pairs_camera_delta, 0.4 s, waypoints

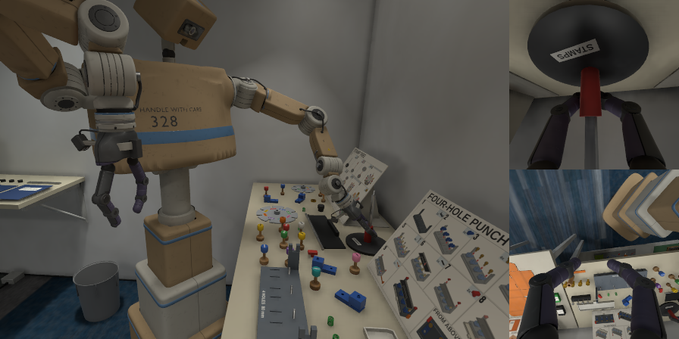R -233 76 486, -1 97 25, 23 -24 94, 40, tips 0 -29 146, 0 28 147. L 430 231 965, 67 74 5, 21 -25 95, 0, tips 0 3 144, 0 -4 146. Base. Camera 1291, 1 -97 -26

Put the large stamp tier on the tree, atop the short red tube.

R: position x=+1 y=+0 z=+0 grip=+1 index index_x=+0 index_y=+0 index_z=+0 | L: position x=+1 y=+1 z=-1 rotation rx=+0.0 ry=+0.0 rz=+0.1 thumb thumb_x=+0 thumb_y=-6 thumb_z=-4 index index_x=+0 index_y=+15 index_z=-9 | base forward=+0 left=+0 turn_left=+0.0
